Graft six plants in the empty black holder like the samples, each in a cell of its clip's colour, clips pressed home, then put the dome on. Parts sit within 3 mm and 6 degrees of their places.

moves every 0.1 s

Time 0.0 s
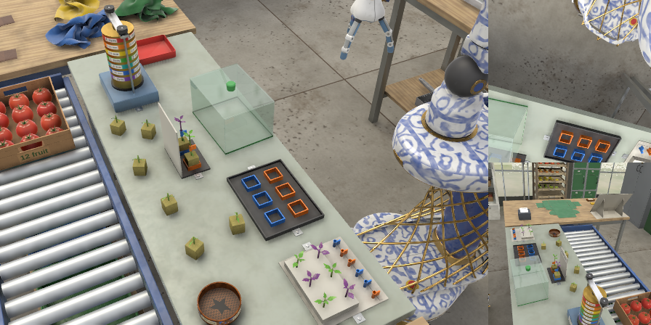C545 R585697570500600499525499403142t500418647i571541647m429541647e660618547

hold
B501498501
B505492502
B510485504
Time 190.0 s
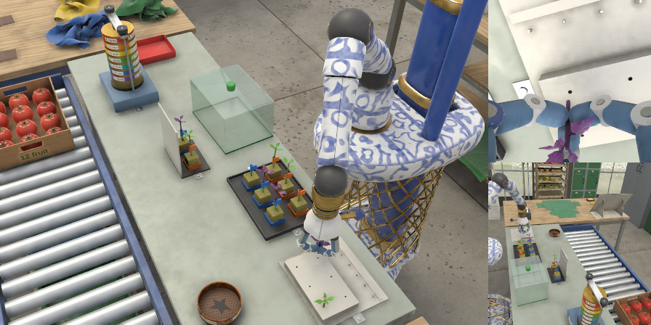C545 R545761440499600500471500404001t500490632i507504633m494503633e557643495

R492456512500495500500
R487454520500495499500
R483457527501495499500
R480462532501494500500
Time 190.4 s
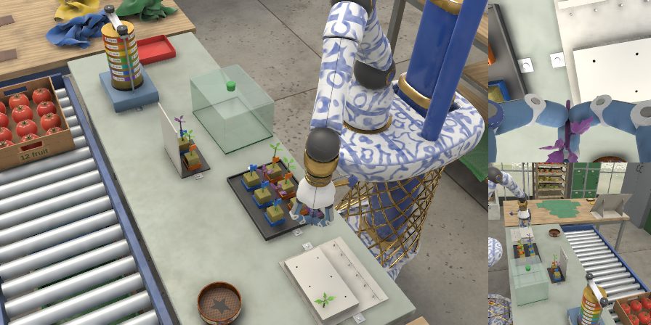C545 R540743449500600500478500402001t500490632i507504633m494503633e559632509

R478467536500494500500
R475472540500494500500
R473478543501495500500
R472484545501495500500
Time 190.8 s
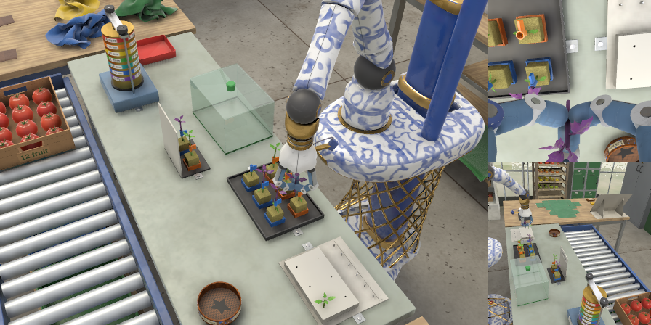C545 R529732467499600499486499401001t500490632i507504633m494503633e563625524

R471489546501495500500
R471494546501494500500
R471499546501494500500
R471505546501495500500
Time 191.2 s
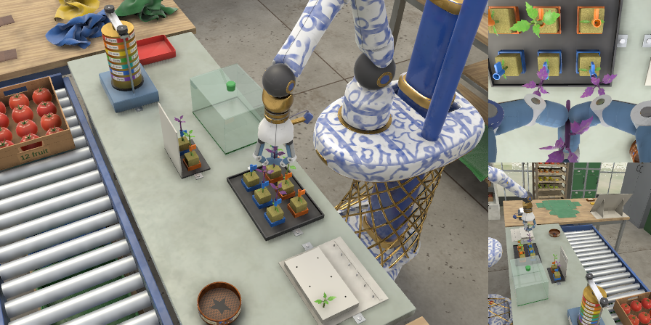C545 R517730486500600499495499400001t500490632i507504633m494503633e565622533

R472511545501495500500
R474518543501494500500
R476524540501494501500
R482529529500495501500
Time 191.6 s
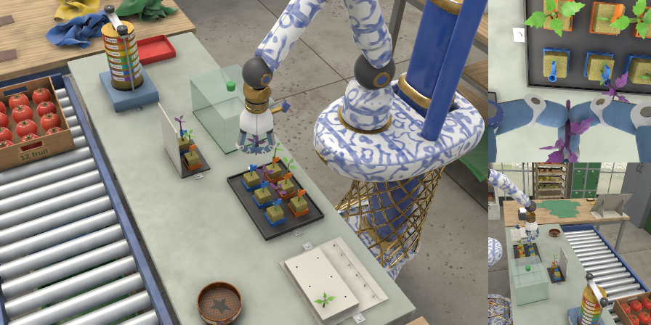C545 R507739504500600500503500400001t500490632i507504633m494503633e560623537

R489529518500495500500i497497498m503501498
R495518508
R499506502
R501500500m503499498
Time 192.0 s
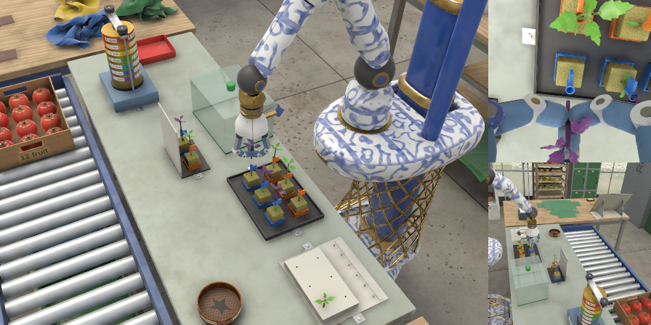C545 R505745507500600500506500400001t500490632i507504633m494503633e554626537

hold
R500501500500501501500
R501506500498503503500
R503512500495505505500
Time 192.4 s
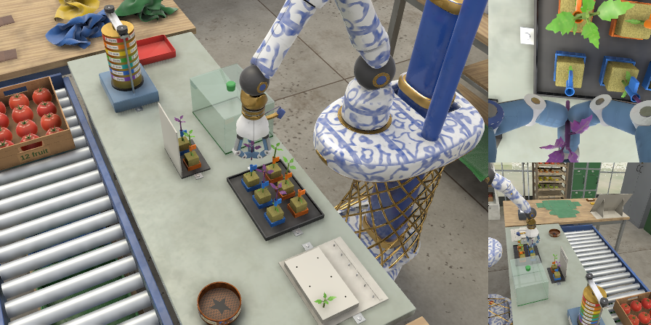C545 R505747507497600498504498400001t500490632i507504633m494503633e554626537

R502512500496504504500
R501510500
R500509499
R500508500
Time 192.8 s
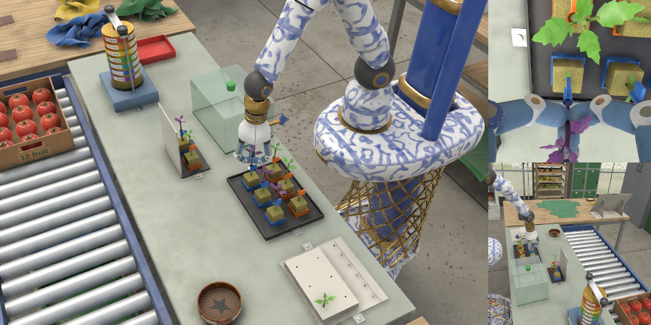C545 R506751507495600495501495400001t500490632i507504633m494503633e553626537

R501508500
R501507501
R501504501
hold
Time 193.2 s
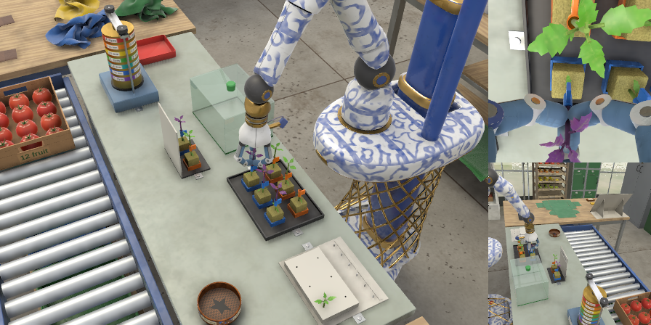C545 R506754507495600495501495400001t500490632i507504633m494503633e551627536

R500500500
hold
Ri497498498
Rt500501500i499499500m501500500
R500499500t500499500i501500500m499500500
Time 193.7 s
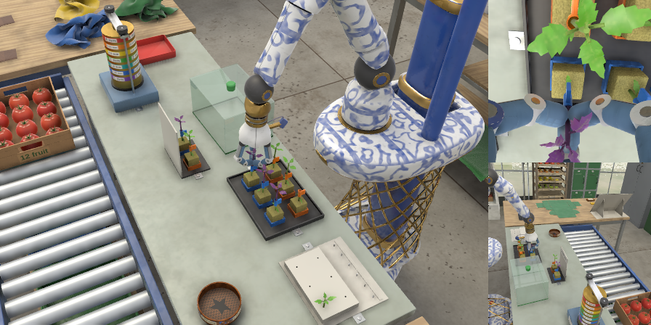C545 R506754507495600495501495400001t500490633i507504633m494503633e551627536

R500498500t500498500i501501500m499501500
Rt500498500i502501500m498501500
Rt500497500i503501500m497501500
R500499500t500495500i506504500m493504500
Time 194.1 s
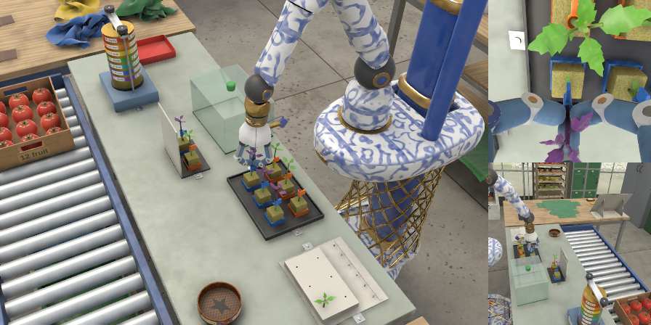C545 R506753507495600495501495400005t500487633i509505633m492504633e551627536

Rt500490500i510506500m489507500
Rt500486500i513508500m486509500
Rt500484502i515509500m485509500
Rt500490501
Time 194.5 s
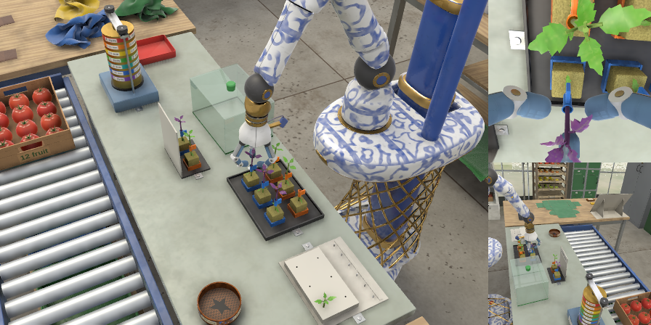C545 R506753507495600495501495400036t500472633i522512633m478512633e551627536

hold
Rt500499499
Rt500500499
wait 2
R503497502
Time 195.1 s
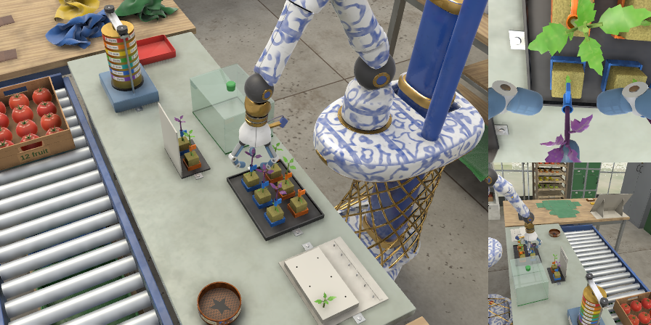C545 R506753507495600495501495400048t500468633i528516633m472516633e551627536

R506492504
R506476503
R505461498
R511456486500499500500
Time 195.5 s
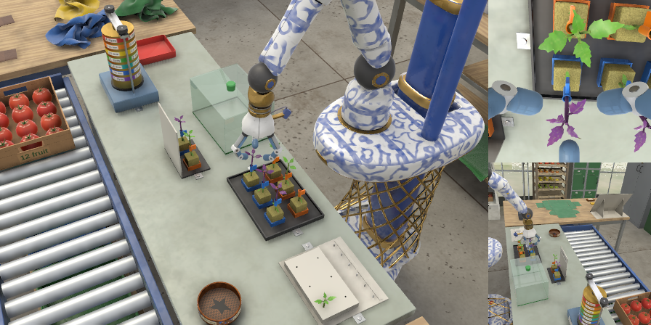C545 R508744508494600495501495400048t500468633i528516633m472516633e560623539

R521463473500498499500
R529477462501497499500
R533491456501497499500
R533498453
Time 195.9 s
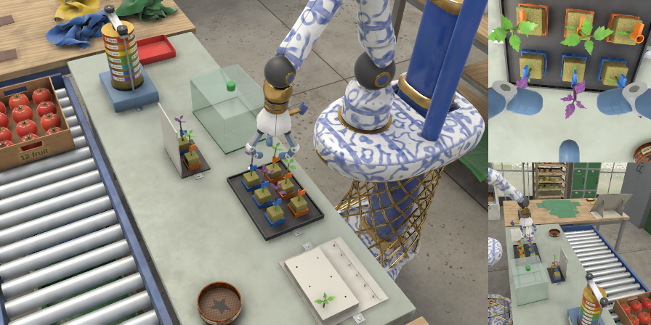C545 R519733493495600496505497400048t500468633i528516633m472516633e570620537

R533500452500498498500
R531500451500497498500
R529500449500497499500
R526501448500498499500
